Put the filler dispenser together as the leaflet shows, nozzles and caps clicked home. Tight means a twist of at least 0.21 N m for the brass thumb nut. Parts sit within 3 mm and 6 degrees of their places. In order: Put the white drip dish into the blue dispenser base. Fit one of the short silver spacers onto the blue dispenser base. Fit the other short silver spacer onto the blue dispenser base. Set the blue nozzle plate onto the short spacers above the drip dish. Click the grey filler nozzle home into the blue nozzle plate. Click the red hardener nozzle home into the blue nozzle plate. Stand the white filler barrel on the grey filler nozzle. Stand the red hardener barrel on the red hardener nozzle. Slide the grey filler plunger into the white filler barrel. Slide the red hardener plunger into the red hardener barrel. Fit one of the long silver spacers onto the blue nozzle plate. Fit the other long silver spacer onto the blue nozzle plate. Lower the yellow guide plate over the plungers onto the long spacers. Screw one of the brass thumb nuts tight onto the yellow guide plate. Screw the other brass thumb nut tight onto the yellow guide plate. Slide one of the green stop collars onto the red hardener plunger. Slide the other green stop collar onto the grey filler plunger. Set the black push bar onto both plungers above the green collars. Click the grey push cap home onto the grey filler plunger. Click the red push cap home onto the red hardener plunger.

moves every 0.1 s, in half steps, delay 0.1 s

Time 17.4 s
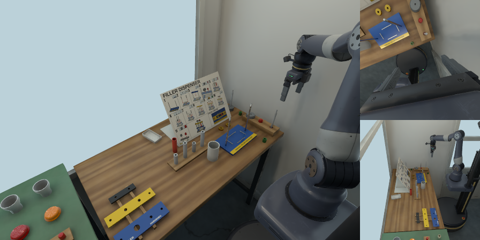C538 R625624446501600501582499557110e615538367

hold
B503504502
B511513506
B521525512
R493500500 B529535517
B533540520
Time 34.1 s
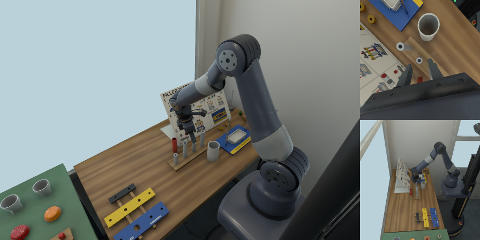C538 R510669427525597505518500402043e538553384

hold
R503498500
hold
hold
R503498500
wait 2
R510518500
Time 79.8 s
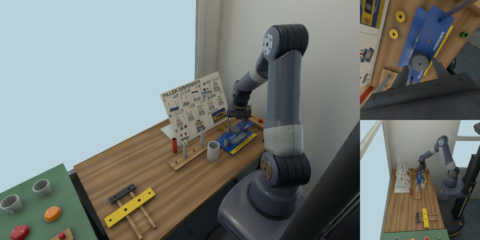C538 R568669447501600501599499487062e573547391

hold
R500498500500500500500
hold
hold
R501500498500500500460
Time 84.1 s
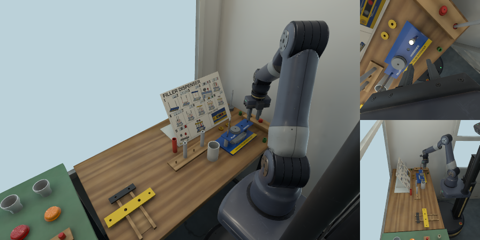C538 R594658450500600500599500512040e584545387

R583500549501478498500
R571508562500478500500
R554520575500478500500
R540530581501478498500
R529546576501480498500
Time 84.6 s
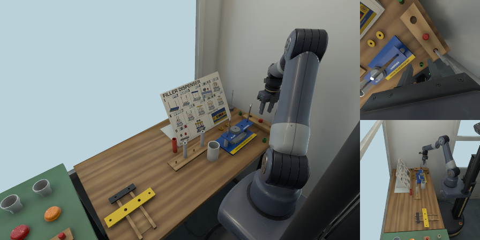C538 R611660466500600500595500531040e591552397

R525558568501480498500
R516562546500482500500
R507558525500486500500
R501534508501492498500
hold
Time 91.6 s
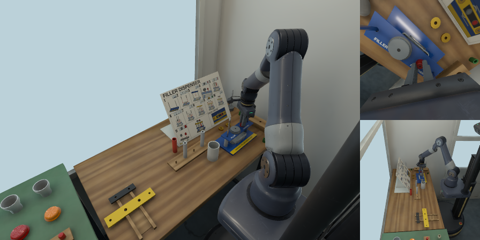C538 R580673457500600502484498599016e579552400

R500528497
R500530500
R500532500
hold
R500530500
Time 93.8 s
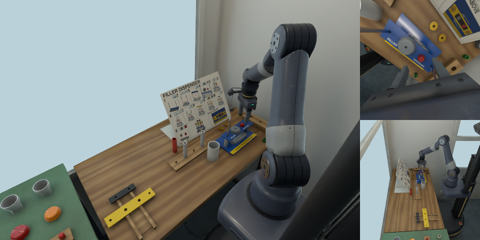C538 R578655455500600501484499599072e577544386

R446424455
R436440445
R429458438
R423476433
R418492432
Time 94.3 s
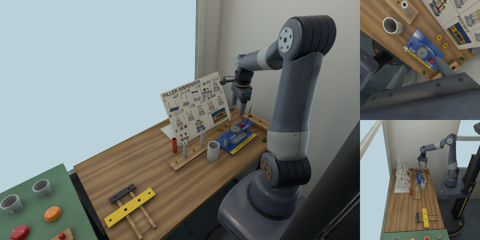C538 R562639440500600501484499599078e573537367

R418508432
R423528436
R433550443
R444572454
R460588466
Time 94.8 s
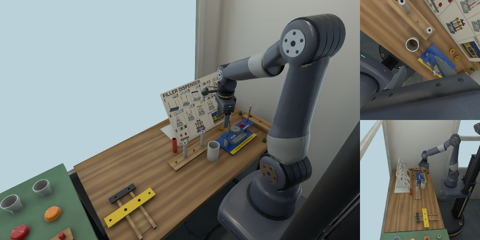C538 R543644425500600501484499599078e570536361

R475590479
R487584491
R497556498
R501526498
hold
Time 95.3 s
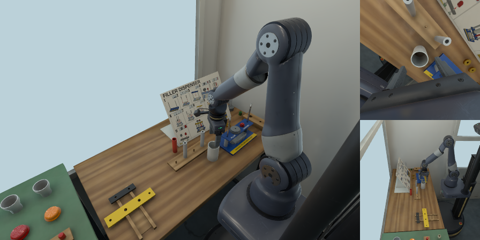C538 R536665420500600501484499599078e562541374

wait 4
R502500501
hold
R502500501
hold
hold
R501520498
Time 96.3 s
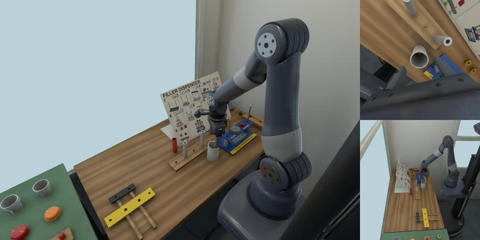C538 R536666420500600501484499599078e561541374

R501542496
R500550497
R501548498
R503542500
R503530500
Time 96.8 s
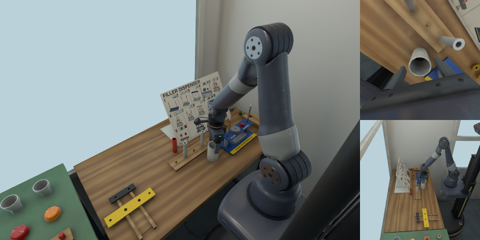C538 R536677419500600501484499599078e557545382

R501514498
hold
hold
R500498500500498500474
hold
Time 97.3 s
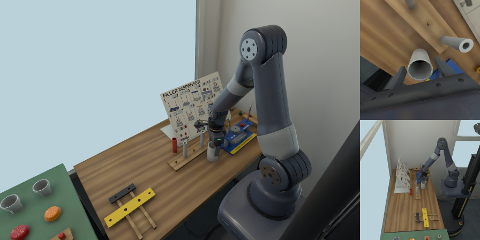C538 R536680419500600501484499599078e555547385

hold
hold
hold
hold
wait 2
R506466499
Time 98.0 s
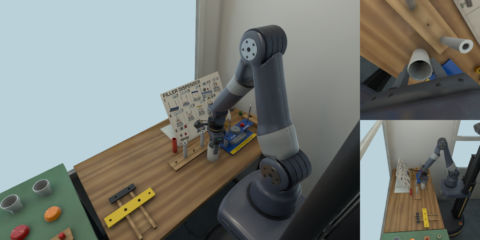C538 R536680419500600501483499599055e555547385

R513430499
R532412496
R551412495
R569422494
R581432495
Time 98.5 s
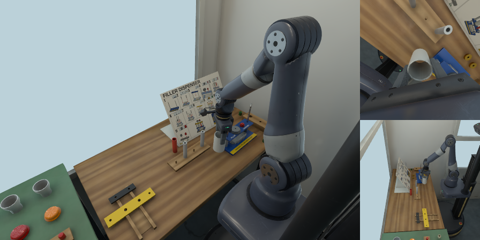C538 R545661419499600501483499599055e566539371

R586440504
R587448519
R575468550
R556490576
R531512592
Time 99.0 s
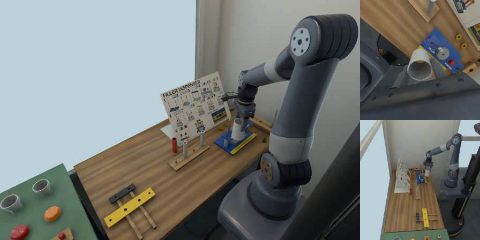C538 R566648425499600501483499599055e575536359

R512526595
R503528584
R501522563
R501510533
hold
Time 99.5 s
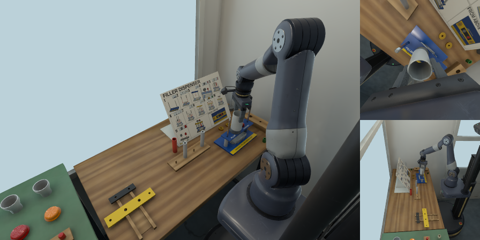C538 R569653447500600500483500599055e574542381

hold
R498500499
R498502499
R498508499
R498516499500502500500
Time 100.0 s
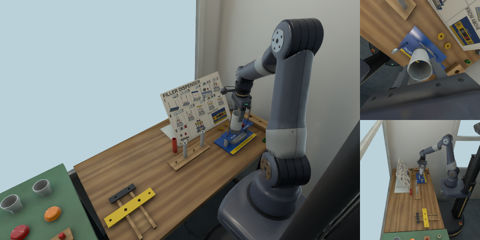C538 R568654447500600501483499599055e574542381

R498520499
R498520499
hold
R501502498
hold
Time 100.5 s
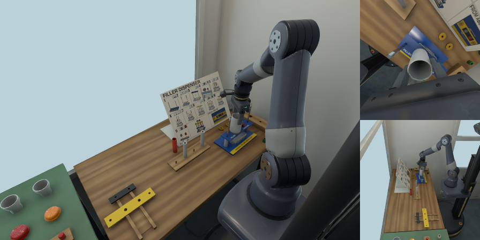C538 R568658447500600501484499599055e574543384

hold
R500502500500500500515
hold
hold
hold
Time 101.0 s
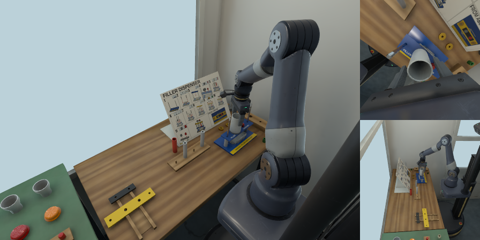C538 R568658447500600501484499599070e574543384

R501492498
R500466500
R498436499500500500497
R488414496
R472410494
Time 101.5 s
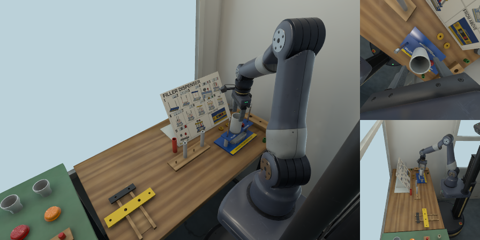C538 R568649446500600501484499599067e574541379

R445434490500500500497
R422466485
R409500483498500499497
R406526483
R406540483499500502497
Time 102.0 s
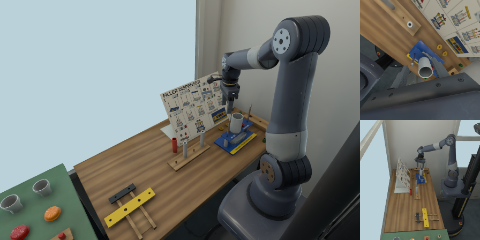C538 R549638443501600501484499599061e570539371

R410542484
R410542484500500503497
R410540484
R409542483500500500497
R409542483
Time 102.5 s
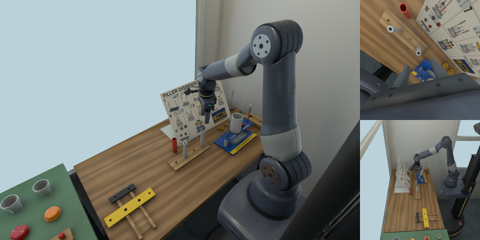C538 R521651438501600501484499599052e557543379

R409542483500500500497
R411540482
R410540484500498503500
R413540483
R425534484
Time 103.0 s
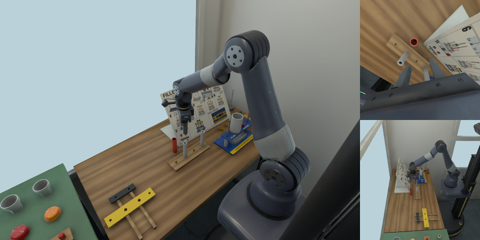C538 R499661433500600501483499599049e544550384

R441526489
R468514494500500500497
hold
hold
hold
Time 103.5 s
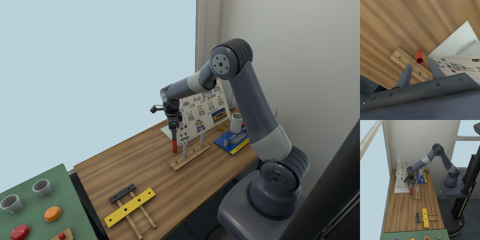C538 R488666431501600501483499599046e535555386

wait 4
R503498500
hold
hold
R504518498500502503500
R504540498
R504550498
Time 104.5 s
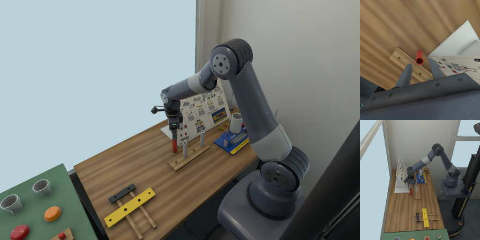C538 R488669431499600501484499599046e535555386

R501548498
R501540498
R501528498
R503514500
hold
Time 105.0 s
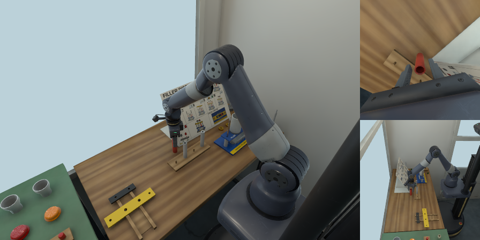C538 R488680431499600501484499599046e531561390

hold
R501498498500500500474
hold
hold
hold
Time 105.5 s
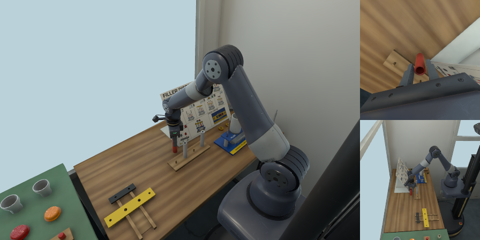C538 R488680431499600501484499599024e531561390

hold
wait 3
R503478500
R503454500
R503436500
R503432500
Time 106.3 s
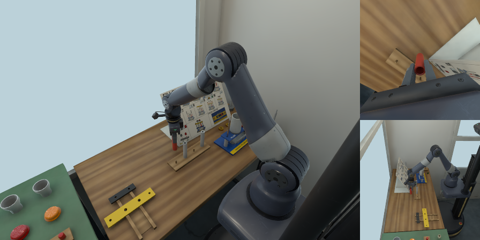C538 R488674431499600501484499599024e533558388

R501440498
R501456498
R503476500
hold
hold
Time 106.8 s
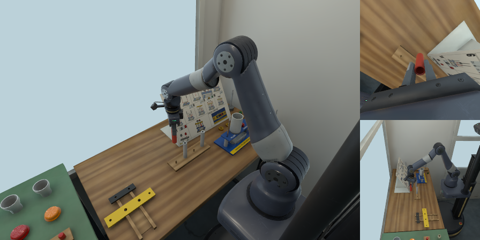C538 R488662431499600501484499599024e538553384

R501498498
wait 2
B500496500
B499484500
B498468500
B498455500
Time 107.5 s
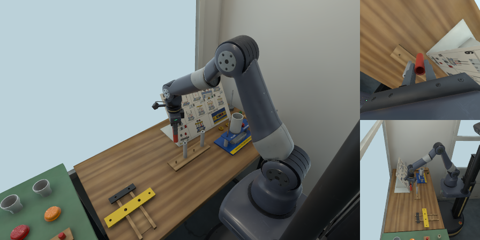C538 R491662433500600501484499599024e540553385

B498448501
B498449501
B498456500
B499469500
B500485500
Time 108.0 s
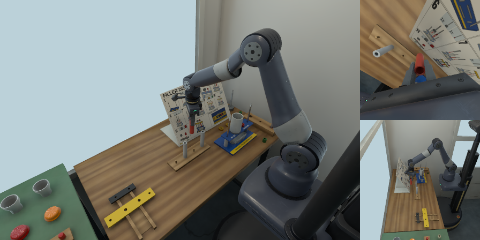C538 R513662449499600501484499599024e560553401

hold
hold
hold
hold
R529480501
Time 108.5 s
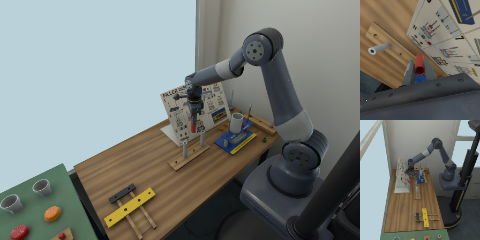C538 R513662450499600501484499599024e563553403

R555458503
R574444507
R581440508
R582438506
R582436506
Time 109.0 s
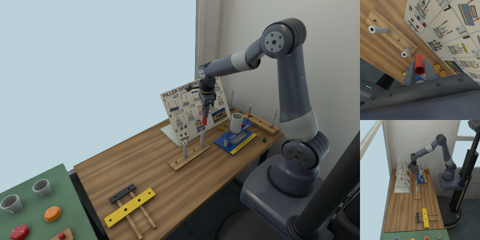C538 R532648452499600501484499599024e578544396

R582438506
R584438507
R581438508
R584438507
R587442507
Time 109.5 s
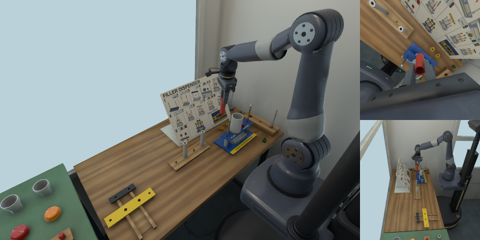C538 R552632454499600501484499599024e589539388

R587452507
R591476508
R590506509
R571546508
R544578505
